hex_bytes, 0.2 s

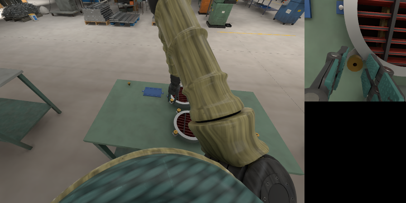R 168 705 635, 0 100 -1, 94 0 -35, 35. Base. Camera 778, 0 76 65, 100 0 0

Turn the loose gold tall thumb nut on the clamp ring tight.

7FF7FD8057FF803559AF7800800800
